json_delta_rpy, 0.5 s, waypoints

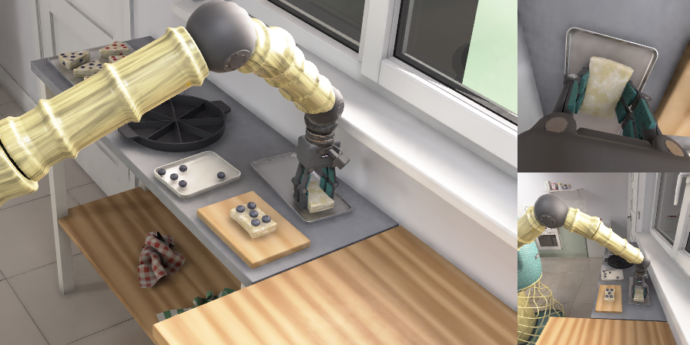R 884 -329 22, 0 1 -100, -93 36 0, 52. Base. Camera -395 -1335 1105, 62 57 -54, 70 -71 5

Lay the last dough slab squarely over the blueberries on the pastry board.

{"arm": {"position": {"x": -11.8, "y": 1.0, "z": 22.6}, "rotation": {"roll": 0.1, "pitch": -0.4, "yaw": 0.0}, "grip": 0.45}, "base": {"forward": 0.5, "left": 0.0, "turn_left": 0.0}}
